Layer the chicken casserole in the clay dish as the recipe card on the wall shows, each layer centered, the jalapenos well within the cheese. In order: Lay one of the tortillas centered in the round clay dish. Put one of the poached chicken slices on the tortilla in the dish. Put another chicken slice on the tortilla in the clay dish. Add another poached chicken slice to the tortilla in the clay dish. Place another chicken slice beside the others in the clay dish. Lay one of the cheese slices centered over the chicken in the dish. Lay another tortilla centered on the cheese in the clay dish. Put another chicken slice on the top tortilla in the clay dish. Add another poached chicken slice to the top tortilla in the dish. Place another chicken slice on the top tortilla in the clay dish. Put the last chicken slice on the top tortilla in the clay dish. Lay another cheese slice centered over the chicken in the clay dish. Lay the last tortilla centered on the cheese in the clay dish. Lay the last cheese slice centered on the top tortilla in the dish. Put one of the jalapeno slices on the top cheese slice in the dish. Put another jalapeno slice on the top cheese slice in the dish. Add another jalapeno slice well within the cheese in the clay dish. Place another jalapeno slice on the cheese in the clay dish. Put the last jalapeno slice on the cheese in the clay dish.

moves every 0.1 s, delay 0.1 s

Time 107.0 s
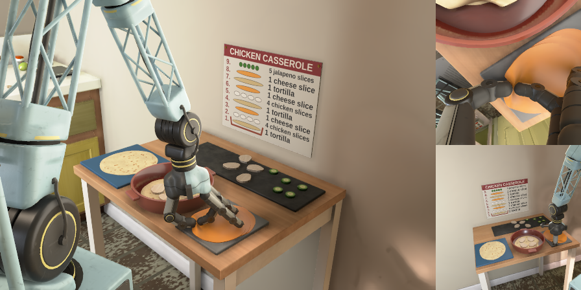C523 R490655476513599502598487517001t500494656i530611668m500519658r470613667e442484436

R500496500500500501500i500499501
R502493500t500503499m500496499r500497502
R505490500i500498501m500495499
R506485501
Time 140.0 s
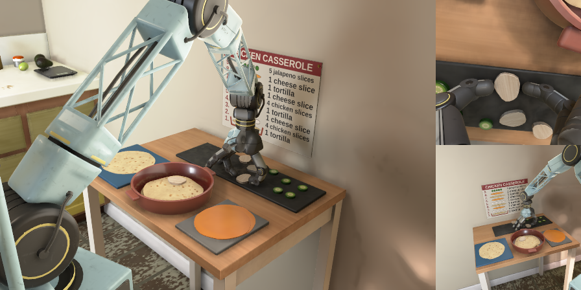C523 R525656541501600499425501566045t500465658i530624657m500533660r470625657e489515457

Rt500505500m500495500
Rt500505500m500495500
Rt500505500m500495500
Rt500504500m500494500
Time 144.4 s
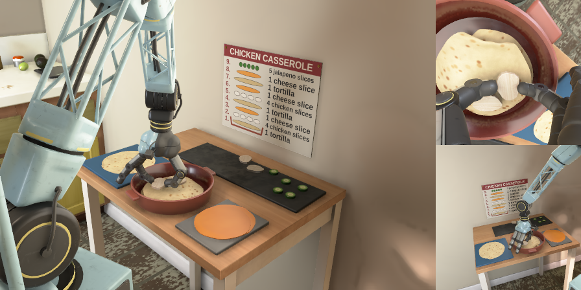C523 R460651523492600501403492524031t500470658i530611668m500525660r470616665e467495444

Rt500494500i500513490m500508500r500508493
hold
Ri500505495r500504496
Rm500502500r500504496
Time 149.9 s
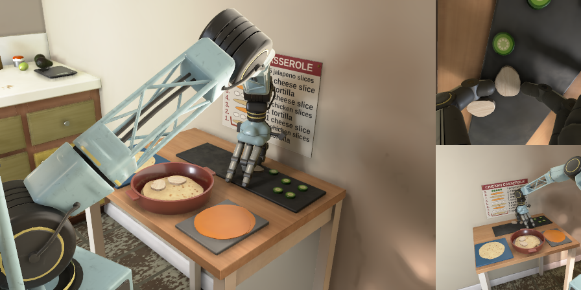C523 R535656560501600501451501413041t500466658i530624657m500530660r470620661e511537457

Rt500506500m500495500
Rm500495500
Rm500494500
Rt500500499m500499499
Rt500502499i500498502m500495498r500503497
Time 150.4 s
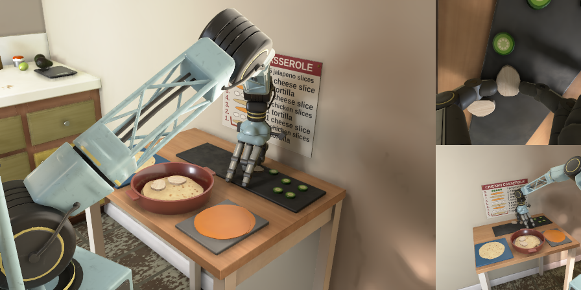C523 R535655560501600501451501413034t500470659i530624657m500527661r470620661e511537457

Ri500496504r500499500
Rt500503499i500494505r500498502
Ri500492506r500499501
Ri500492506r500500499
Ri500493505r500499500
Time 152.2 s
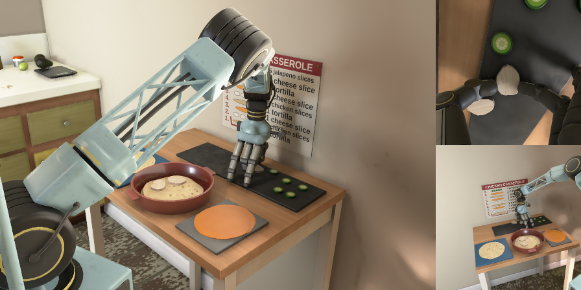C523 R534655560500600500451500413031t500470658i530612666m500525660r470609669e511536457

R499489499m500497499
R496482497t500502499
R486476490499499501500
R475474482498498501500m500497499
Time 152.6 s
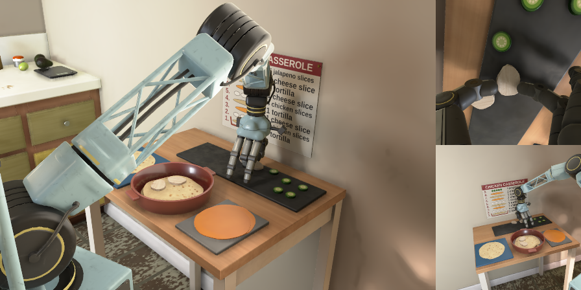C523 R534650559501600501451501413030t500471658i530609669m500524660r470609669e509533455

R465481474497498501500t500502500m500498500
R458490470497497502500t500502500m500498500
R465497474497498502500t500503501i500516488m500498501r500516488
R483499486t500505500m500496501
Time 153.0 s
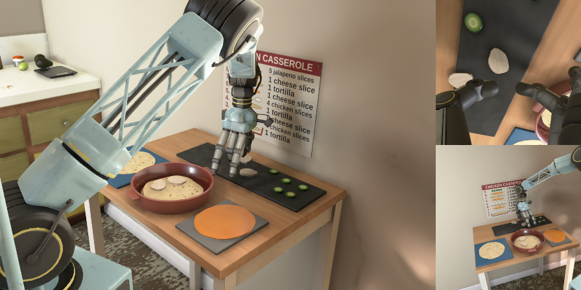C523 R519642549499600498454498411025t500473657i530609669m500521659r470609669e504521448

Rt500505500m500496501
Rt500505500m500495500
R500499500500500500500t500504500i500501499m500495500
Rt500504500m500495500
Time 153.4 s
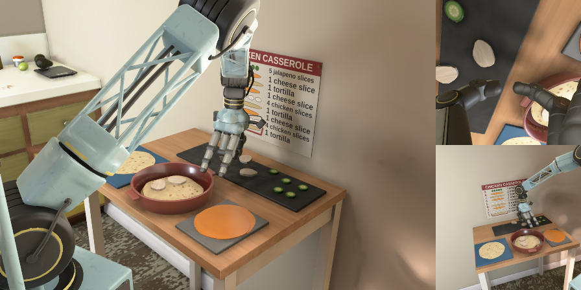C523 R515642546498600496455496411016t500478658i530625657m500517660r470624657e503518446

Rt500504500m500495500
R500501500t500504500m500495500
Rt500504500m500495500
Rt500505500m500496500
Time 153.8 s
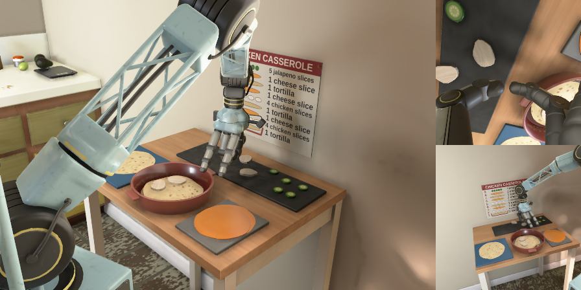C523 R515641546498600496455496411006t500482658i530625657m500511660r470625657e503518446

Rt500502500m500504500
R502496501t500497499m500509500
R505492502t500492499m500512500
R515499507501501500500t500489500m500512500
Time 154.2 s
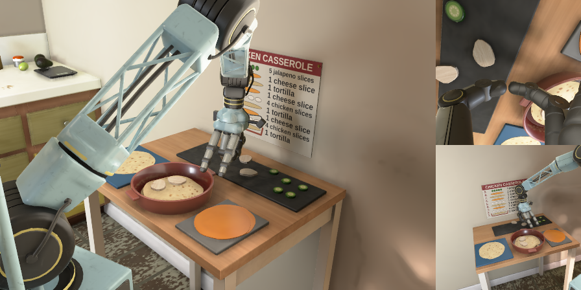C523 R515641546498600496455496411004t500484658i530625657m500512660r470625657e503518446

R526510514501502500500t500488501m500512500
R528521516500502500500t500488501m500512500
R524525513501502500500t500488500m500511500
R515522508501502499500m500508500
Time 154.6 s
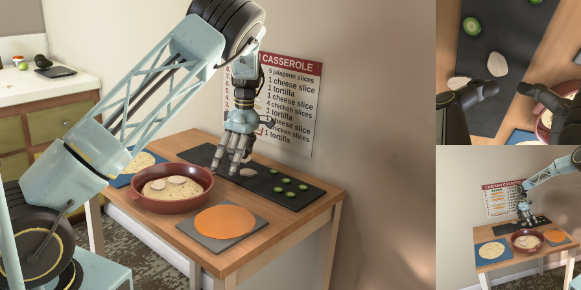C523 R524644551498600497453496412031t500472658i530625657m500526660r470625657e506525450

R508516503
R502509501
hold
hold
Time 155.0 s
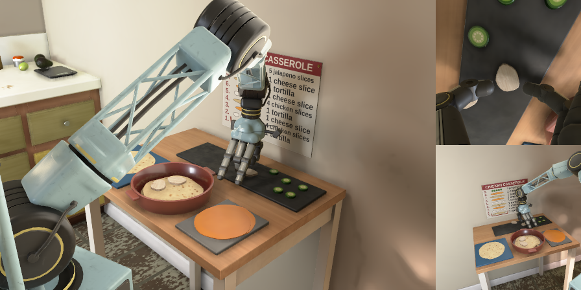C523 R529652553499600497451497413047t500464658i530625657m500534660r470625657e509530453

hold
R500500500
R500503500
R499505500
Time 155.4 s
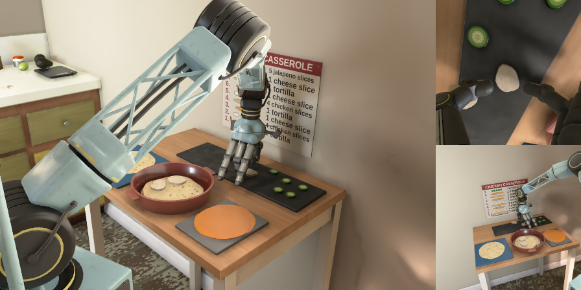C523 R529652553499600498451497413048t500463658i530625657m500534660r470625657e509530453

R499506501
R499505501
R500505500
R500505500
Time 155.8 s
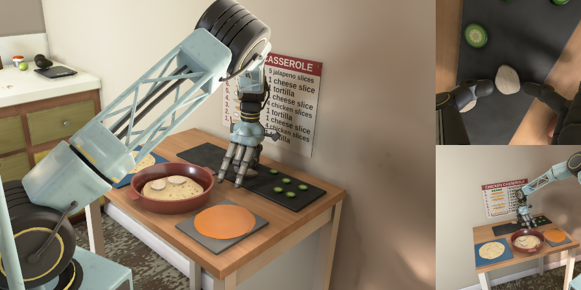C523 R528654553499600498451497413048t500463658i530625657m500534660r470625657e509531454

R500504500
R500502500
R500502499
hold
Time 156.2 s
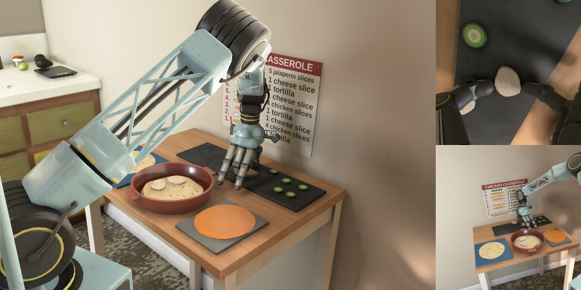C523 R528656553499600498451497413048t500463658i530625657m500534660r470625657e509532454

R500500500
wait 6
R500499500t500501500m500499500
Rt500504500m500495500
hold
Rm500495500
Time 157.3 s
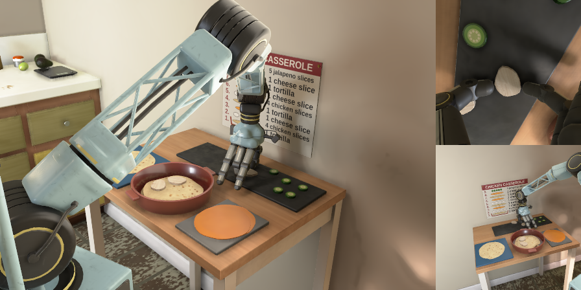C523 R528656553499600498451497413045t500464658i530625657m500533660r470625657e509532454

Rt500505500m500495500
Rt500506500m500495500
Rm500495500
Rm500494500
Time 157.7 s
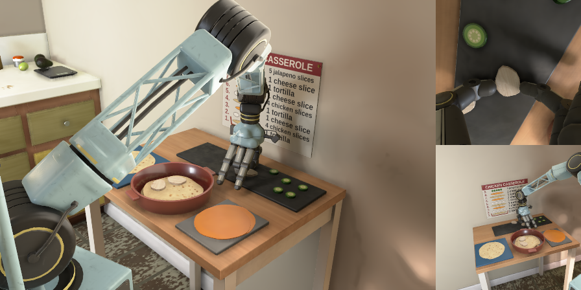C523 R528656553499600498451497413036t500469658i530625657m500528661r470625657e509532454

Rt500500499m500497498
Rt500502498i500496503m500495497r500497502
Ri500494506m500495497r500494505
Rt500503499i500493506r500493506
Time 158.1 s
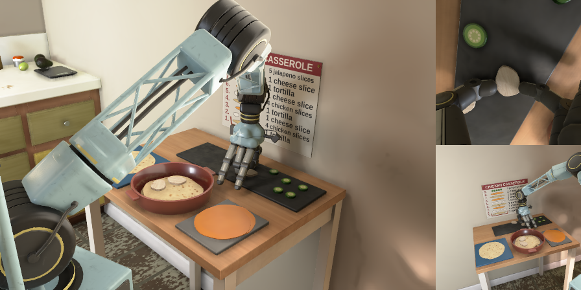C523 R528655553499600498451497413034t500469658i530622659m500527660r470622659e509532454

Ri500492506r500492506
Ri500492506r500492506
Ri500494505
Ri500494504r500495504
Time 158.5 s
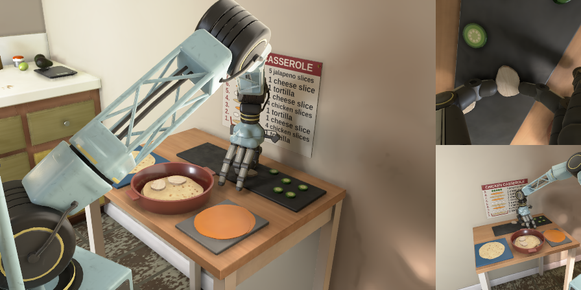C523 R528655553499600498451497413034t500470658i530613666m500527660r470613666e509532454

Ri500497502m500496499
Ri500501499r500498501
R500499500i500500499r500502498
Ri500499500r500502498
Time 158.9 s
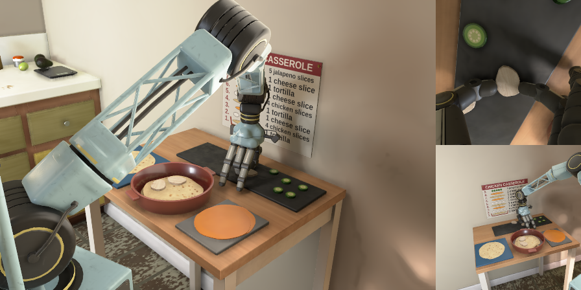C523 R528655553499600498451497413034t500470658i530611668m500527660r470609669e509532454

Ri500498501r500499500
hold
R500499500
hold
R500498499
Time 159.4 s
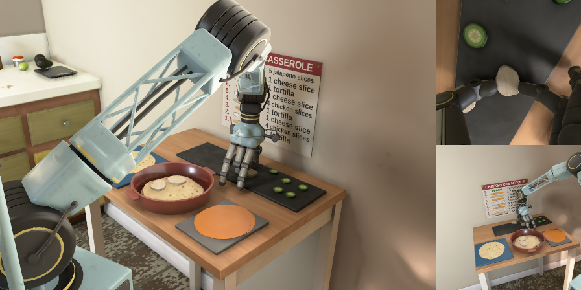C523 R528655553499600498451497413033t500470658i530609669m500526660r470609669e509532454

R500497500
R500496500
R500494500
R499488499i500501500r500501500
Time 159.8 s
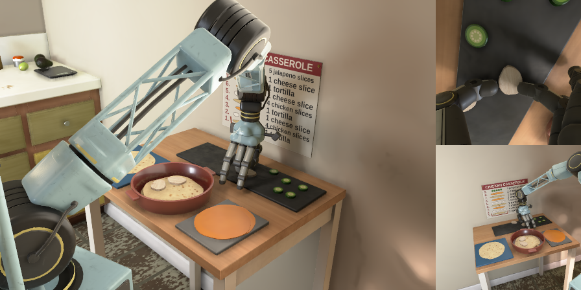C523 R528654553499600498451497413029t500471657i530609669m500524659r470609669e509531454

R497480498m500498500
R494479496t500502500i500516488m500498501r500516488
R496488497t500504500m500497501
Rt500505501m500496501
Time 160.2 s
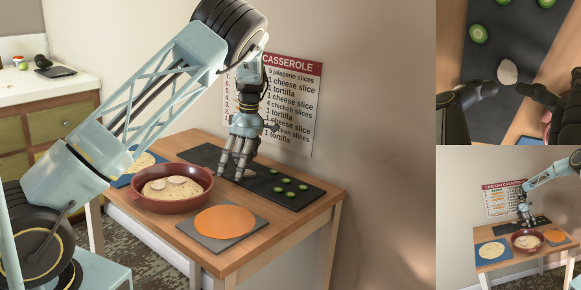C523 R527646552499600498451498413026t500473657i530618663m500522659r470617663e507527451

Rt500505500m500496500
Rt500504500i500501499m500495500r500501499
Rt500504500m500495500
Rt500504500m500495500
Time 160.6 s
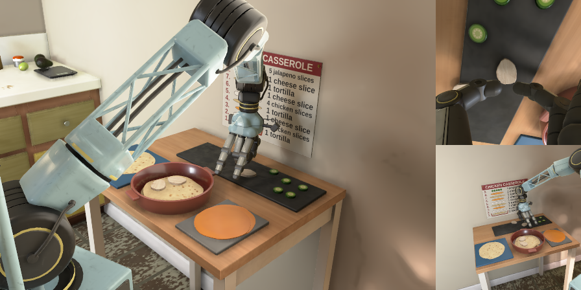C523 R527646552499600498451497413016t500478658i530625657m500517660r470625657e507526451

Rt500504500m500495500
Rt500504500m500495500
Rt500504500m500495500
Rt500505500m500495500
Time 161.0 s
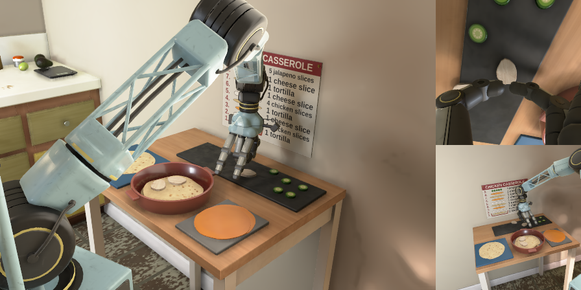C523 R527646552499600498451497413006t500482658i530625657m500511660r470624657e507526451

Rt500505499
R500501500t500500499m500506500
R501505500t500495499m500510500
R501510500t500491500m500513500
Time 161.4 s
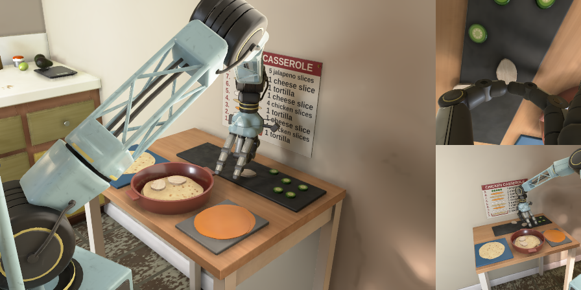C523 R527647552499600498451497413002t500485658i530625657m500510660r470624657e507527451

R501512500t500489501m500512500
R501511499t500488502m500512500
R501506499t500488501m500512500
Rt500489499m500511500
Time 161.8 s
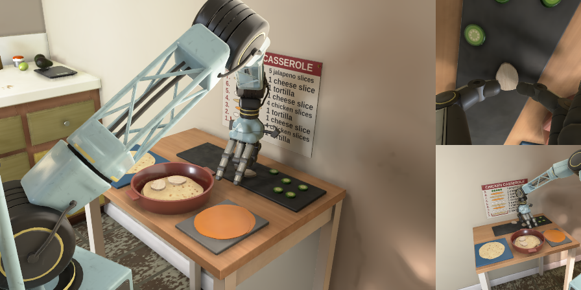C523 R528651552499600497451497413029t500473659i530625657m500525660r470624657e508529452

Rt500492499
hold
R499500500t500497501
R499503500t500499500
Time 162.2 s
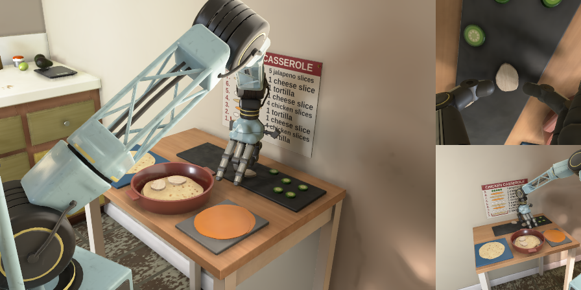C523 R528651552499600498451497413046t500464657i530625657m500534660r470624657e508529452

R500505501
R500506501
R500505500
R499505500
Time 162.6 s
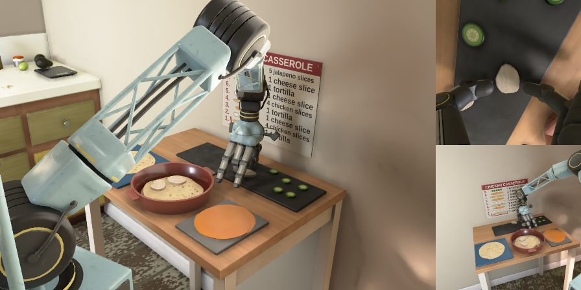C523 R528654552499600498451497413047t500464658i530625657m500534660r470624657e509530453

R500505500
R500504500
R500503499
R500503499
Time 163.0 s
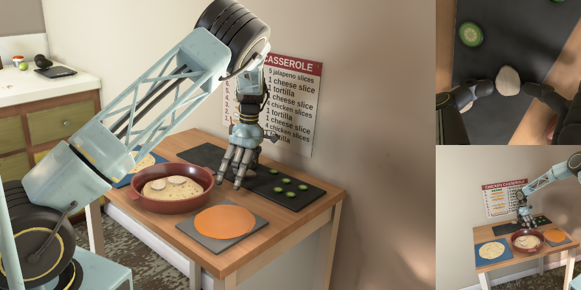C523 R527655552499600498451497413047t500464658i530625657m500534660r470624657e509531453

hold
R500502500
R500503500t500500501
R500500500
Rt500499501
Rt500499501
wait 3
R500500500
Rt500500501m500498500
Rt500504500m500495500
R500500500
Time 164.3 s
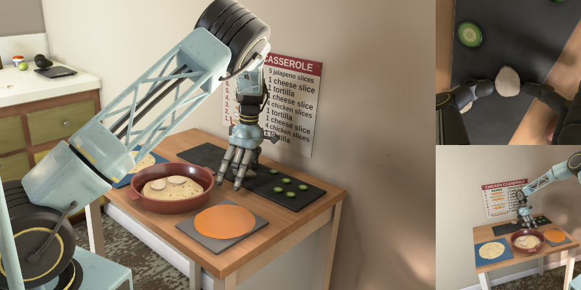C523 R527656552499600498451498413047t500464658i530625657m500534660r470624657e509531453

Rm500495500
Rt500504500m500495500
Rt500505500m500495500
Rt500505500m500495500
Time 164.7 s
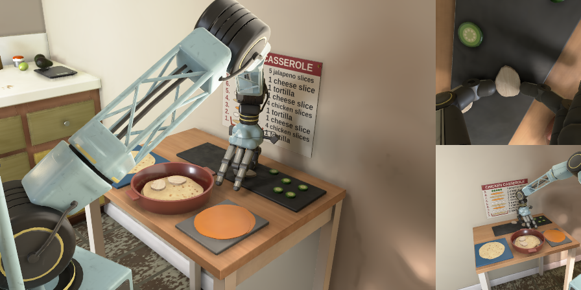C523 R527656552499600498451497413038t500467658i530625657m500528660r470624657e509531453

Rm500495500
Rt500500499m500499499
Rt500502499i500497502m500495498r500496503
Ri500494505r500493506
Ri500493506r500492506
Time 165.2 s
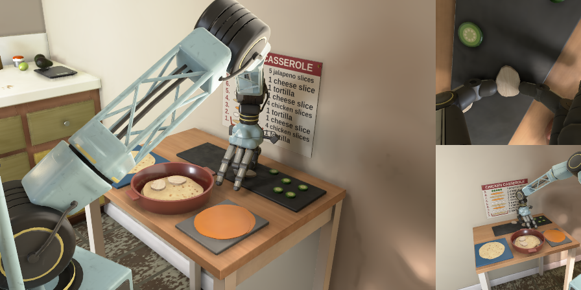C523 R527656552499600498451497413034t500469658i530623659m500527660r470622659e509531453

Ri500492506r500492506
Ri500492506r500492506
Ri500493505r500494505
Ri500493505r500494504
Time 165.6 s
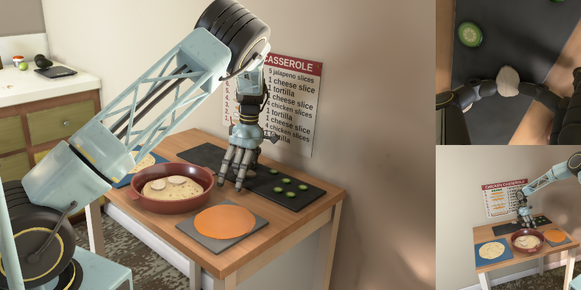C523 R527656552499600498451497413033t500469658i530614666m500526660r470613666e509531453

R500500500i500495503
Rr500498501
R500499500
Ri500501500
Ri500501499
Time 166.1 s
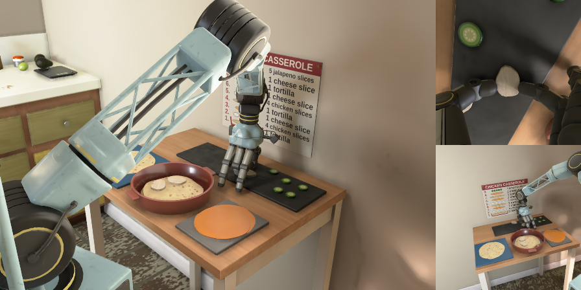C523 R527655552499600498451497413033t500469658i530607670m500526660r470608669e509531453

hold
R500499500
hold
R500498500i500501500
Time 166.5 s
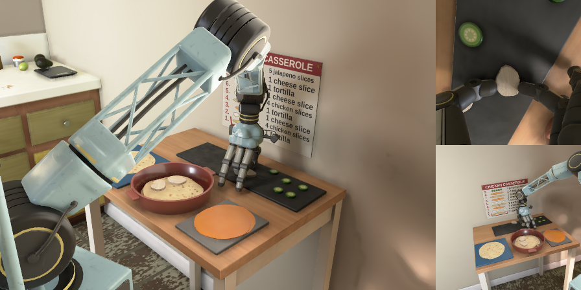C523 R527655552499600498451497413033t500469658i530608669m500526660r470608669e509531453

R500498500
R500496500r500501499
R499493499t500503499
R499487499
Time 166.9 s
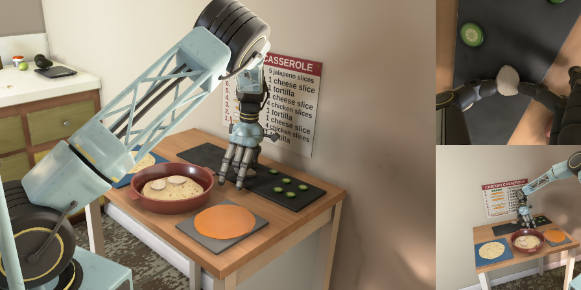C523 R528654552499600498451497413032t500470658i530609669m500525660r470609669e509530453

R497480498
R490471494
R481467487499499501500
R470473478499498501500
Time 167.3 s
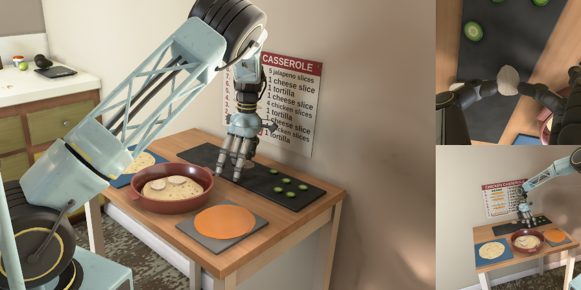C523 R524644550499600498452497413032t500470658i530609669m500525660r470609668e506525450

R459485471498498501500
R453494468498498501500
R451500467498498501500
R451503466497498502500
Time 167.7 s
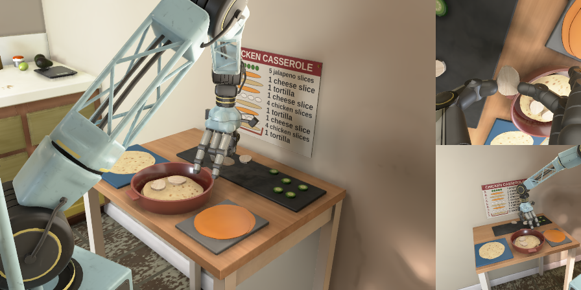C523 R506638537498600496454496411032t500470658i530609669m500525660r470609668e499512441

R451503466497498502500
R452503467498498501500
R452503467498498501500
R453505468498498502500
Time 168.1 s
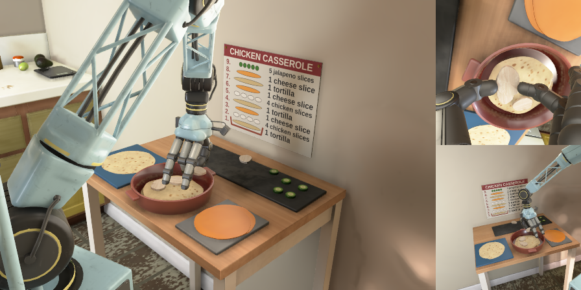C523 R485639523497600493457493410032t500470658i530609669m500525660r470609668e489501435

R458507471498498502500
R470513480498499501500
R483520489498499501500
R494523496
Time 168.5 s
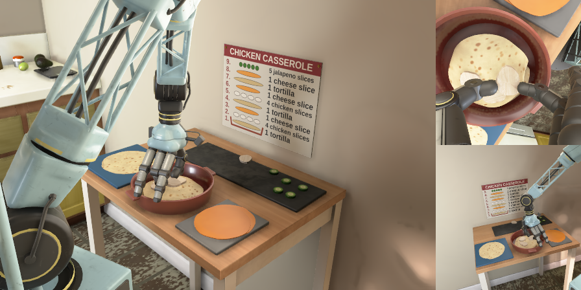C523 R469644512497600491459491409032t500470658i530609669m500525660r470609668e482496433

R499519499i500500499
R500510500t500500499i500504497m500499499r500504498
Rt500497500i500511492m500504500r500510493
R500500500t500494500i500513491m500508500r500514490
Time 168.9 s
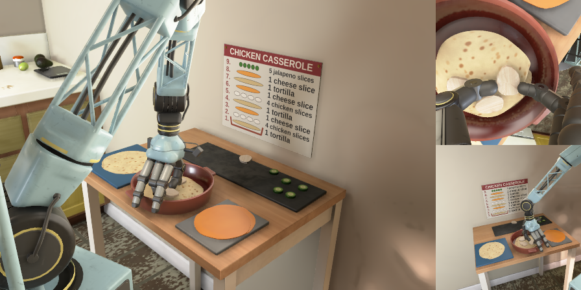C523 R468651511496599490460489409033t500470658i530611667m500526660r470612667e485499437

Ri500511491r500511491
hold
Ri500502498
Ri500505496
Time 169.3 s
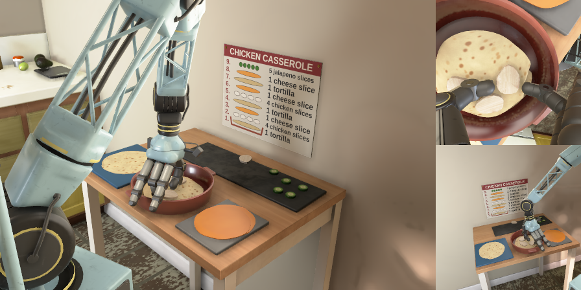C523 R468650511496599490460489409045t500465658i530620661m500533660r470624657e485500437

Ri500505496
hold
hold
R501492501500501500500t500499500m500501500
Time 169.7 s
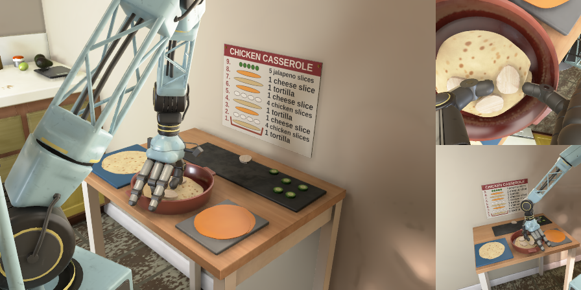C523 R468650511496599490460489409046t500464658i530624658m500533660r470625657e485500437

R503484503500503500500
R512478513501510500500
R523478524501518499500
R531486533501525499500
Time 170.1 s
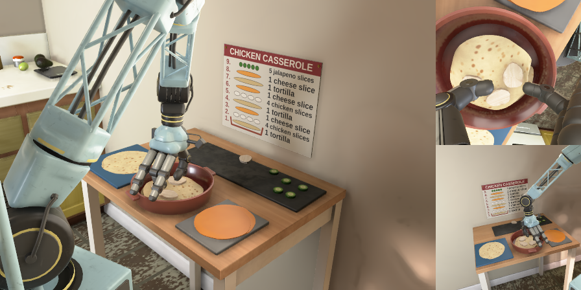C523 R472643515495600492450490414047t500464658i530623658m500534660r470625657e484498435

R534495539502529499500
R537501541502530498500
R537502540501530498500
R536501540501531498500
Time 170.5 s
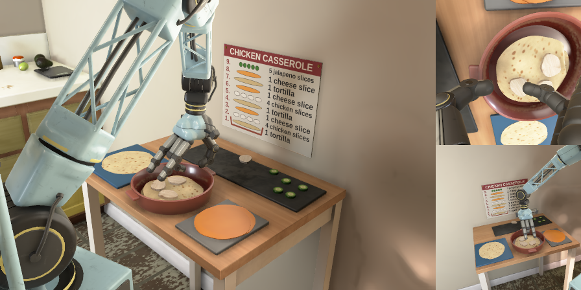C523 R487641532494600496418493443047t500464658i530623658m500534660r470625657e486502441

R537501541502531497500
R537501541502530497500
R536502541501530497500
R537502541501531497500
